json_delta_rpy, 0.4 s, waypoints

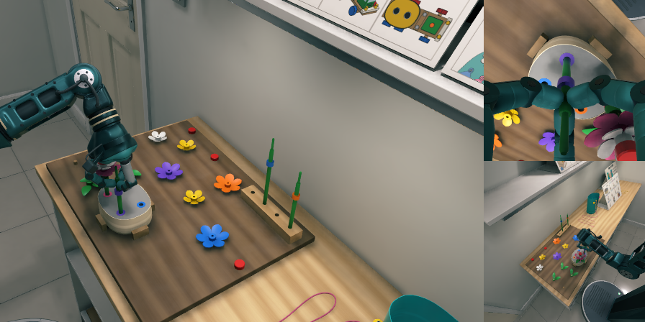R 378 -86 956, 1 -2 -100, -19 98 -2, 6, tips 0 -10 136, 10 6 136, -10 6 136. Base. Camera 119 -850 1634, 49 62 -61, 82 -58 7

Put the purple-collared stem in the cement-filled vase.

{"arm": {"position": {"x": 0.0, "y": 0.0, "z": -1.0}, "grip": 0.11, "thumb": {"thumb_x": 0.0, "thumb_y": -6.4, "thumb_z": 0.1}, "index": {"index_x": 5.3, "index_y": 2.8, "index_z": 0.4}, "middle": {"middle_x": -5.4, "middle_y": 2.8, "middle_z": 0.4}}}
